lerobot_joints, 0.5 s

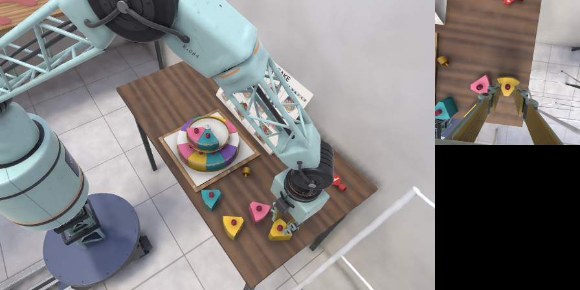R joints 47 54 89 0 38 -46, 627 -632 107, 0 1 -100, -1 -100 -1, 38. Torso joints 201. Base. Camera 265 -797 971, 33 49 -80, 83 -56 0
{"j1.pos": 46.7, "j2.pos": 54.2, "j3.pos": 88.7, "j4.pos": 0.4, "j5.pos": 37.6, "j6.pos": -46.4, "grip.pos": 22, "t1.pos": 201.4, "forward.pos": 0.0, "left.pos": 0.0, "turn_left.pos": 0.0}

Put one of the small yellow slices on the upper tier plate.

{"j1.pos": 46.6, "j2.pos": 54.7, "j3.pos": 89.4, "j4.pos": 0.2, "j5.pos": 35.7, "j6.pos": -45.9, "grip.pos": 22, "t1.pos": 201.3, "forward.pos": -0.2, "left.pos": 0.0, "turn_left.pos": 0.0}
